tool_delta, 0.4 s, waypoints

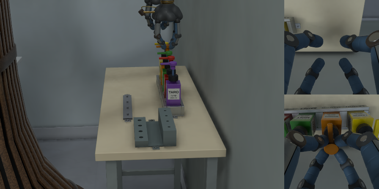R 103 440 1866, 1 100 -1, 71 0 71, 22, tips 0 -21 178, 21 0 178, 0 21 179, -21 0 178. L 71 409 2151, -1 100 0, -73 0 68, 50, tips 0 35 178, 35 0 178, 0 -35 178, -35 1 178. Base. Camera 656, 0 34 94, 100 1 0

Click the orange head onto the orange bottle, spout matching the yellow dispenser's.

R500499512500500500485t500530480i460501470m497457467r541499469 L500500500500500500501t500500500i501500500m500500500r500500500 B500500500
